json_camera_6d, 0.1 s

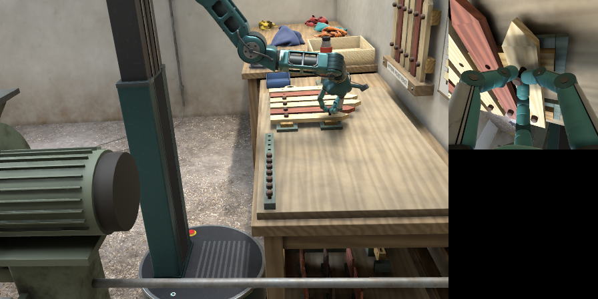R 394 -148 1577, -2 69 72, -70 51 -51, 9, tips 0 -17 152, 5 3 147, -14 8 152. Base. Camera 1401, -9 -91 -42
{"arm": {"position": [0.394, -0.148, 1.577], "rotation": [0.717, 0.513, -0.472, -0.697, 0.509, -0.505], "gripper": 0.009, "thumb": [0.000, -0.017, 0.152], "index": [0.005, 0.003, 0.147], "middle": [-0.014, 0.008, 0.152]}, "base": [0.000, 0.000, 0.000]}

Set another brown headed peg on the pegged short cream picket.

{"arm": {"position": [0.394, -0.148, 1.577], "rotation": [0.716, 0.514, -0.472, -0.698, 0.505, -0.508], "gripper": 0.008, "thumb": [0.000, -0.018, 0.152], "index": [0.006, 0.003, 0.147], "middle": [-0.015, 0.008, 0.152]}, "base": [0.000, 0.000, 0.001]}
